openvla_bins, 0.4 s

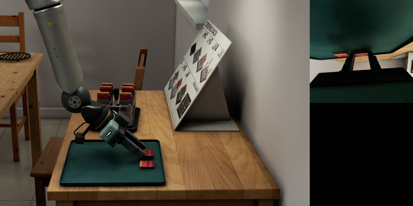R -39 128 1327, 75 62 22, -1 -32 95, 37. Base. Camera 564, 2 -95 -31

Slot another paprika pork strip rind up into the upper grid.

127 101 130 156 151 160 82 128 128 128
